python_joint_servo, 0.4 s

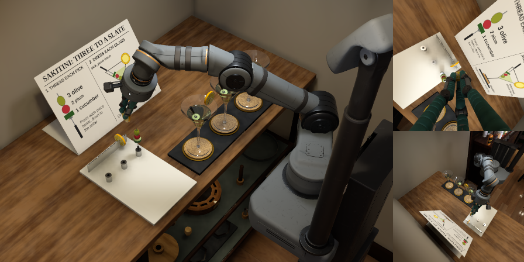R joints 63 -98 53 37 -37 84 91, 639 145 196, 38 2 -92, 90 20 38, 12. Torso joints 811. Camera -268 945 1369, 42 -54 -73, -78 -62 1
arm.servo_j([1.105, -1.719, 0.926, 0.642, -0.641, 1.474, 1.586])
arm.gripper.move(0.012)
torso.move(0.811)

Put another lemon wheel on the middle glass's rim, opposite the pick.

arm.servo_j([1.191, -1.665, 0.772, 0.664, -0.625, 1.721, 1.616])
arm.gripper.move(0.009)
torso.move(0.812)
